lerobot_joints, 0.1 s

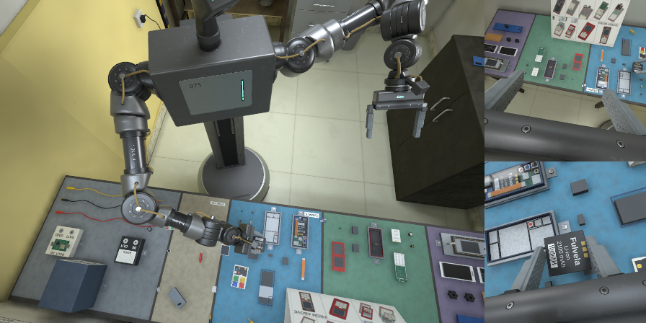R joints 67 10 -106 74 -26 -9 -105, 563 58 59, 22 58 -79, 93 -36 0, 58. L joints 55 112 -20 144 -65 7 -60, 369 473 504, 71 -5 -70, -26 -94 -20, 110. Torso joints 857. Base. Camera 644 2 1113, -40 5 -91, 17 98 -3
{"right_j1.pos": 66.9, "right_j2.pos": 10.2, "right_j3.pos": -105.8, "right_j4.pos": 73.8, "right_j5.pos": -26.3, "right_j6.pos": -9.1, "right_j7.pos": -104.8, "right_grip.pos": 52, "left_j1.pos": 55.1, "left_j2.pos": 111.5, "left_j3.pos": -20.1, "left_j4.pos": 143.6, "left_j5.pos": -65.5, "left_j6.pos": 7.0, "left_j7.pos": -60.2, "left_grip.pos": 100, "t1.pos": 857.0, "forward.pos": 0.0, "left.pos": 0.0, "turn_left.pos": 0.0}

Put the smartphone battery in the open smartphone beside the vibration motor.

{"right_j1.pos": 65.4, "right_j2.pos": 6.5, "right_j3.pos": -105.9, "right_j4.pos": 76.6, "right_j5.pos": -26.6, "right_j6.pos": -14.4, "right_j7.pos": -103.1, "right_grip.pos": 52, "left_j1.pos": 55.0, "left_j2.pos": 111.5, "left_j3.pos": -19.9, "left_j4.pos": 143.6, "left_j5.pos": -65.5, "left_j6.pos": 7.0, "left_j7.pos": -60.1, "left_grip.pos": 100, "t1.pos": 857.0, "forward.pos": 0.0, "left.pos": 0.0, "turn_left.pos": 0.0}
